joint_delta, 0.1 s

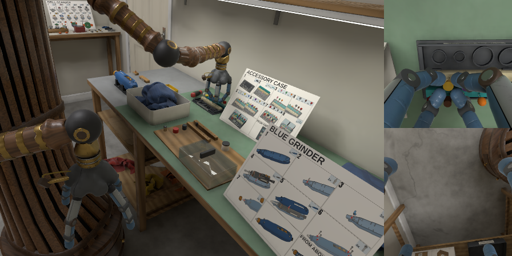R joints 86 37 -104 118 37 -104 -58, 503 -303 57, 0 0 -100, 0 100 0, 195, tips 0 -110 179, 109 0 179, 0 109 179, -109 0 179. L joints -4 55 84 79 -55 -88 -65, 606 643 61, 0 0 -100, -99 -15 0, 19, tips 0 20 178, 20 1 179, 0 -19 179, -19 0 178. Torso joints 456. Base. Camera 903 -734 663, -26 83 -50, 94 34 7

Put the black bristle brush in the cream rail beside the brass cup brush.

L498501499505499496498507t500503501i504499500m500496500r496500500 B500500500
